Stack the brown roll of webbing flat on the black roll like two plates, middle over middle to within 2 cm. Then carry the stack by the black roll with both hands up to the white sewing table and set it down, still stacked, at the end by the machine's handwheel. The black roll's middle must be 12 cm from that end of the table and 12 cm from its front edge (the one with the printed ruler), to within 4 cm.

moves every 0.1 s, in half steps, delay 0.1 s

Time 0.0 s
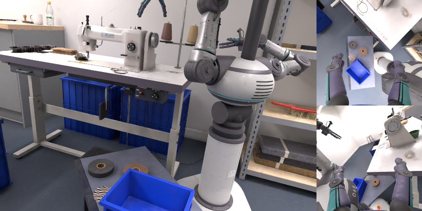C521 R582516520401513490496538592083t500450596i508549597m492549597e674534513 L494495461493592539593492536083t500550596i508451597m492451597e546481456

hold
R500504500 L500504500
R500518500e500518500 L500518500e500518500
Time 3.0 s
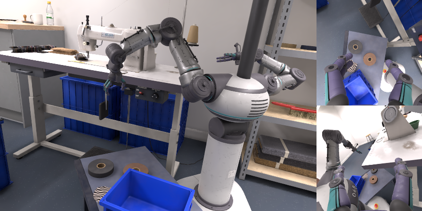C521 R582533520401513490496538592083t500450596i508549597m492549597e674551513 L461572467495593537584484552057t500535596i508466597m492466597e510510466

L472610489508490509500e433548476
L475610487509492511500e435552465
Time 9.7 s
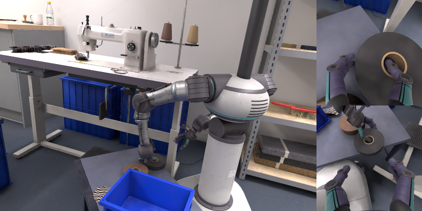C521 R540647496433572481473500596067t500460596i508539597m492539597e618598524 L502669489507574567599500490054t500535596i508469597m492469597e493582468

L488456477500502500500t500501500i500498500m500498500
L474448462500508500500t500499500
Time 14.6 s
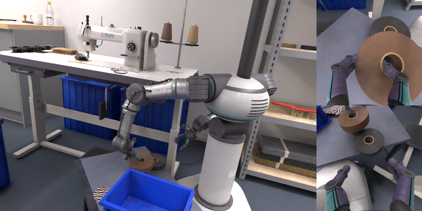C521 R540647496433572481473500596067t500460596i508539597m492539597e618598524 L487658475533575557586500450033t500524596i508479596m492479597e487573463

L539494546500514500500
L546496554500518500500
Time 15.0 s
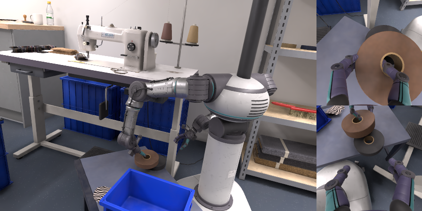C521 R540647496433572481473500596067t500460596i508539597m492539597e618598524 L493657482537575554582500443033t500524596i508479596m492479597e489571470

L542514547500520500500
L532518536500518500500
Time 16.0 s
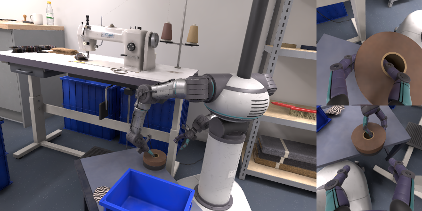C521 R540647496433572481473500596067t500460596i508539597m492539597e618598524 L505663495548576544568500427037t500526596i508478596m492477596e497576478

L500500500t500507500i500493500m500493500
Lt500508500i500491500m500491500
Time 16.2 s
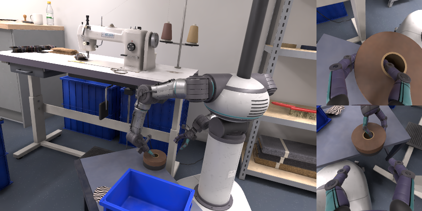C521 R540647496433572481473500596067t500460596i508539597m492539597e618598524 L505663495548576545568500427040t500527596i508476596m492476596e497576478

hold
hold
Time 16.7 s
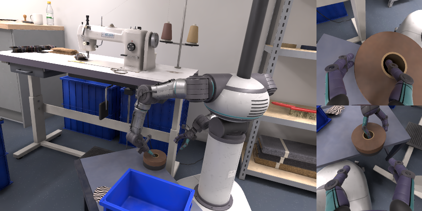C521 R540647496433572481473500596067t500460596i508539597m492539597e618598524 L505663495548575545568500427055t500534596i508468596m492468596e497576478

R494506499 L495484496500502500500
R491514496 L489468490500504500500e493470507
R485520495 L476458477500508500500t500499500
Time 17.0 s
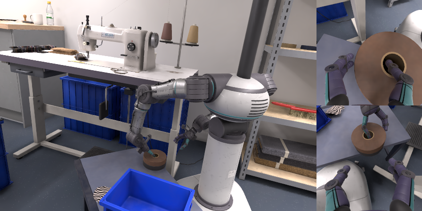C521 R540647496433572481473500596067t500460596i508539597m492539597e617598524 L504662495548575544568500426055t500535596i508468596m492468596e496575478

R482524495 L465458463502514499500i500498500m500499500
R478528495 L458474456502524496500t500503500i500495500m500495500
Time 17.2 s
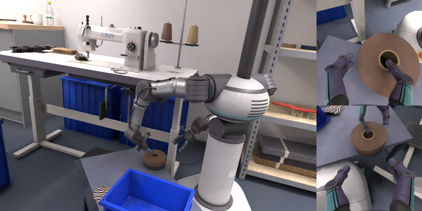C521 R538649496433572481473500596067t500460596i508539597m492539597e616599523 L502657493549576543566500425055t500534596i508468596m492468596e495571478

R477530493502500499500 L459496457502532496500t500505500i500493500m500494500
R477530493 L466512465501534497500i500495500
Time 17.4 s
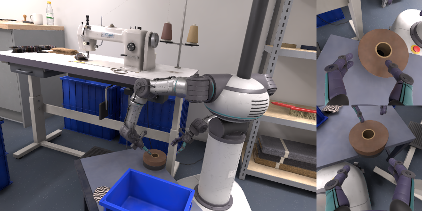C521 R537651495433572481473500596067t500460596i508539597m492539597e613600521 L499654489552575541562500421055t500534596i508467596m492467596e493570476

R480526494 L476520473501534497500
R482520495 L485520484501530497500
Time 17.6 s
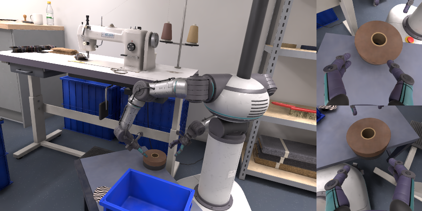C521 R534656494434573482473500596067t500460596i508539597m492539597e610601519 L494655484559574533549500413064t500538596i508462597m492463596e493574474

R486516497 L493516493502522499500
L499510498502512499500
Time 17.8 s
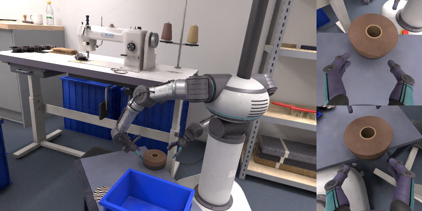C521 R532658494434573482473500596067t500460596i508539597m492539597e607602517 L492658482563573526538499408065t500539596i508462597m492462596e493578472

R499502498 L500504500500504500500
L500500500
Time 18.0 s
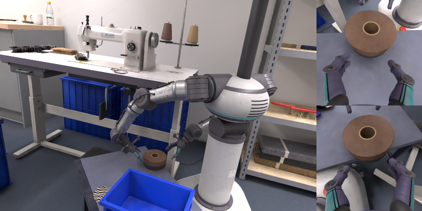C521 R531659494434572482473500596067t500460596i508539597m492539597e606602516 L492659481565573523534500406066t500539596i508462597m492462596e494581471

hold
R498502501 L502502499
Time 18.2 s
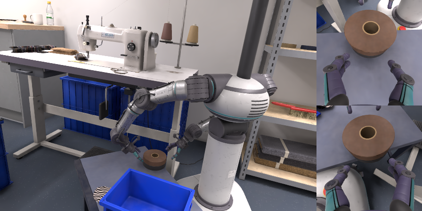C521 R531659494434573482473500596067t500460596i508539597m492539597e606602516 L492659481565573523533500406066t500539596i508462597m492462596e494581471

R492518498 L508518502
R485534495497502499500 L515534505500498500500
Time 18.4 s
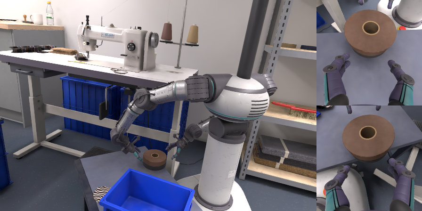C521 R531659494434573482473500596067t500460596i508539597m492539597e606602516 L492659481565573523533500406066t500539596i508462597m492462596e494581471

R480540494 L520540506
R477536493500500500500 L524536508
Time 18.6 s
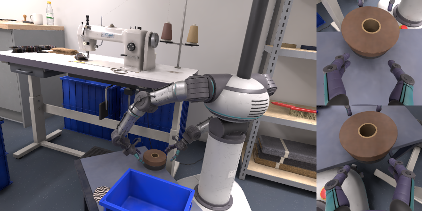C521 R529663493434573481474500596067t500460596i508539597m492539597e603603514 L494663482565573523534500406066t500539596i508462597m492462596e496584470

R477526493 L524526508
R475516494t500502500i500498500m500498500 L523516509t500497500i500502500m500503500
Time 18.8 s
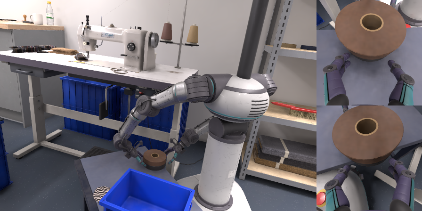C521 R527667492434573481474501596067t500460596i508539597m492539597e599603511 L496667483565573523534499406066t500539596i508462597m492462596e498588469

R478506495t500503500 L520508506t500495501i500503501m500504501
R480500494t500509501i500492502m500494501 L519502507t500490501i500509502m500507501
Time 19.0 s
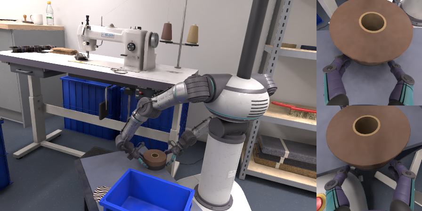C521 R525669492434573482474500596067t500461596i508540596m492538597e595602508 L498669484564573523534500406066t500538596i508460596m492462596e499589469

R486496492t500516500i500485502m500489501 L517500508502502499500t500484500i500516502m500511501
Rt500521499i500481502m500486500 L516502506t500480499i500521502m500513500
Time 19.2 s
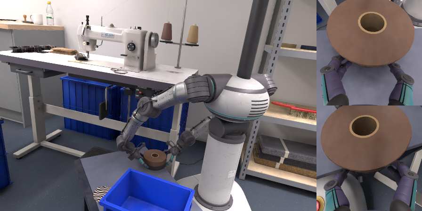C521 R523670492434573482474500597067t500461596i508542595m492536597e593601507 L499669484564573524535500406065t500537596i508456595m492465597e499589470

Lt500481499
Rt500519500i500481502m500494500 Lt500482499
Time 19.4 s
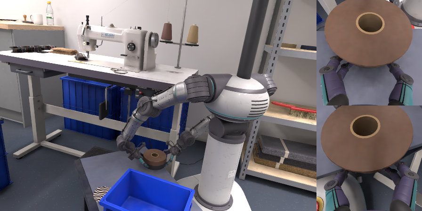C521 R523670492434573482474500597062t500462596i508542595m492529598e592601507 L499669484564573524535500406062t500535596i508455595m492469597e499588470

Rt500514500i500484502m500498500 Lt500484499i500522502m500508499
Rt500510501i500487503m500501500 Lt500486500i500521503m500507500
Rt500506501i500490502m500504500 Lt500489500i500518503m500504500
R489490490t500505501i500491502m500505500 L516498506t500491501i500517503m500503501
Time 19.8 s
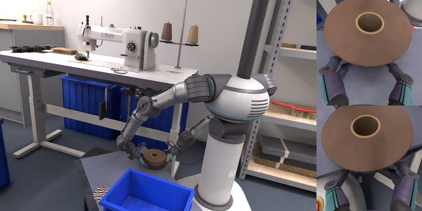C521 R523670492434573482474500597062t500463596i508543595m492529597e592601507 L499669484564573524535500406061t500534596i508454595m492469597e499588470

R491486489t500503501i500492502m500506500 L516492506t500493501i500515503m500501501
R490478488 L515484505
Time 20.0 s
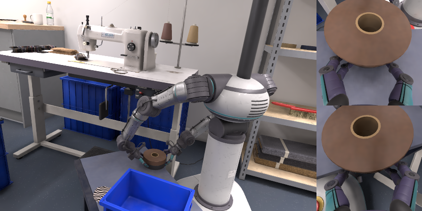C521 R523669493434573483474500597064t500462596i508543595m492532597e593601507 L499668484564573524535500406062t500534596i508454595m492468597e498588471

R489468486t500505501i500490503m500501500 L514476503t500492500i500516503m500503500e499472524
R488454484t500509501i500487503m500496500e507492519 L512464500t500487500i500520503m500506500
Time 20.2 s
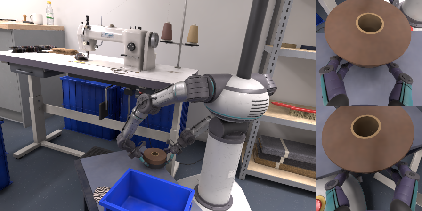C521 R523667492434573483474500597065t500463596i508543595m492534597e594601508 L499666484564573524535500406062t500534596i508454595m492468598e498586472

R485444481t500514500i500483503m500492500 L511454498t500485499i500521502m500508499
R483434477t500517500i500480503m500490500 L511442491i500522502
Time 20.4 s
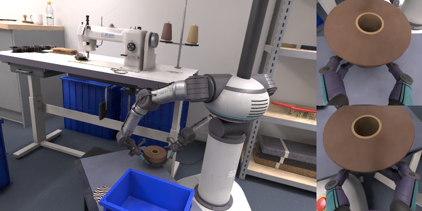C521 R523663491434573482474500597063t500464596i508544595m492532597e596601511 L499662483564573524535500406062t500534596i508454595m492468597e497582474

R483424473 L510432486501500497500m500508500
R484420470t500514500i500480503m500495500 L510428482t500487500i500521503m500507500
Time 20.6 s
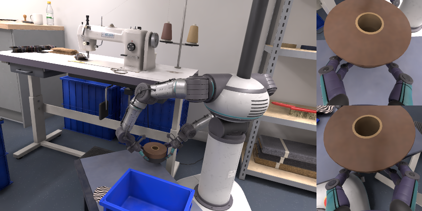C521 R523656490434573482474500597061t500465596i508545595m492530598e598600513 L498655481564573524535500406061t500534596i508454594m492468597e495575476

R481420467499496503500t500512500i500482503m500496500 L509428477t500488500i500519503m500506500e492426510
R480420465t500510500i500483503m500498500 L510426475t500490500i500518503m500504500e494430506
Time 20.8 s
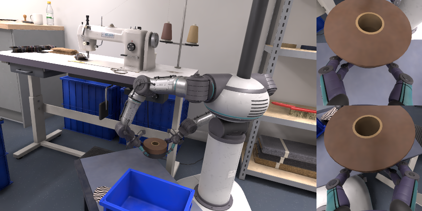C521 R522650488434573482474500597061t500465596i508545595m492530598e599599515 L498649479563573524536500407061t500534596i508454594m492469597e493567476

R482420464t500509500i500484503m500499500e486488504 L512428474501500497500t500492500i500517503m500503500e496432500
R484422463498496504500t500507500i500485503m500501500e477482505 L512430474t500493500i500516503m500502500e498434497
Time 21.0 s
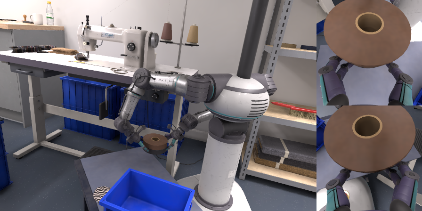C521 R521641484435574482473500596061t500465596i508545595m492530597e598598517 L497640475563574524536500407062t500534596i508454594m492468597e492560477

R485422462t500506500i500486503 L513430473501500497500e501436494
R485422462499496503500t500505500i500487503m500501500 L514428470e506436494
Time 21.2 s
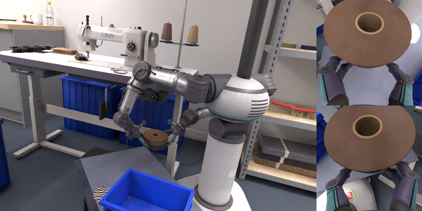C521 R521633481435573481473501596061t500465596i508545595m492531597e597596518 L497632472563574524537500407062t500534596i508454594m492468597e491553476

R487424461m500501500 L516430469503500498500e507442493
R490426461499496503500 L517432470t500492501i500517503m500503501
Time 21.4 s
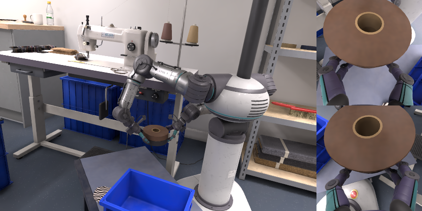C521 R521625477435573481472501596062t500465596i508545595m492531597e594594518 L497625468563574525537500407062t500534596i508453594m492468597e491546475

R491428463499496503500i500486503 L520436471501500497500
R492438465499496503500t500507501i500485503m500499500 L522444474501500497500
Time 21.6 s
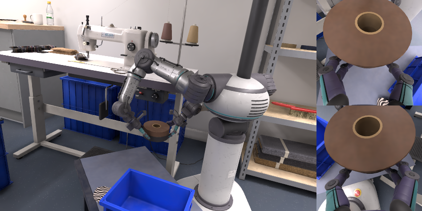C521 R521618474435573480471500596062t500465596i508545595m492531597e592592518 L497617465563574526538500407062t500534596i508453594m492468597e492540473

R493448471499496503500t500508501i500484503m500498500 L520452480502500496500t500490500i500519503m500505500
R494458475499496503500t500509501m500497500 L521462484502500496500t500487500i500521503m500507500
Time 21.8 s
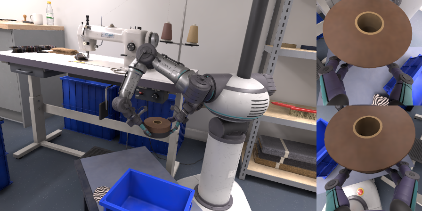C521 R522612471435573480470500596062t500465596i508546594m492532597e589590518 L498612462562574526539500408062t500534596i508454594m492468597e493535472

R493468481i500483503 L520472490
R491480486t500510500m500496500 L518484495
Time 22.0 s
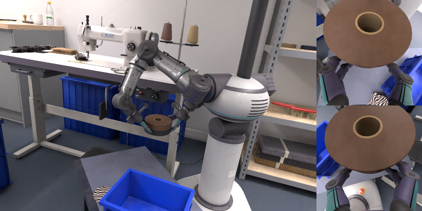C521 R522609469435573479470500595062t500465596i508546595m492532597e587588518 L498608460562573527539500408062t500534596i508454594m492468597e494531471

Li500520503
hold
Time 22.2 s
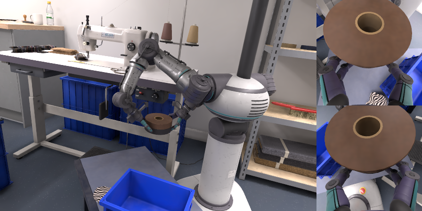C521 R522607468435573479470500595062t500465596i508545595m492531597e587587518 L499607459562573527539500408062t500534596i508454594m492468597e494530471

Lt500489500i500519503m500506500
R488496496 Lm500505500
R488490496 L516496506t500490500
R488480496e494486494 L516484506e505486508
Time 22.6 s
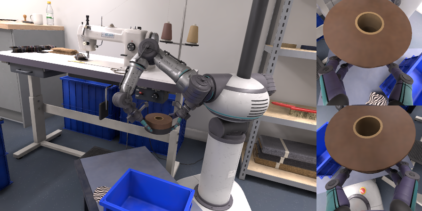C521 R522607468435573479470500595062t500465596i508545594m492531597e586587518 L499607459562573527539500408062t500534596i508454594m492468597e494530471

R488468496e496472493 L516472506i500518503e503472508
R488456496t500508500m500497500e496458493 L516460506e503460505
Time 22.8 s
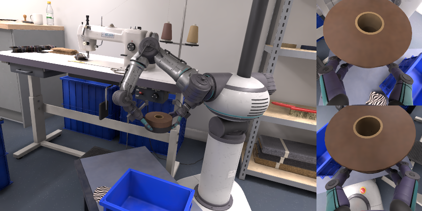C521 R522606468435573479470500595062t500465596i508546594m492532597e586586518 L499605459562573527539500408062t500534596i508454594m492468597e495529471

R488448496e492452495 L518452505m500504500e505452504
R490442495e491450496 L518446505t500491500e508448505
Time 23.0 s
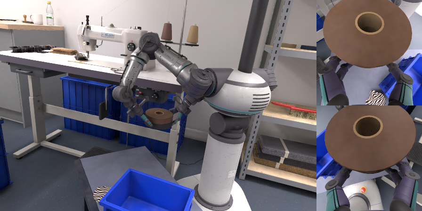C521 R522601468435573479470500595062t500465596i508546594m492532597e586582517 L498601459562573527539500408062t500534596i508454594m492468597e495524471

R490448495i500484503e492452495 L516452506e507452503
R488454496m500498500e494456494 L515458505e504456502
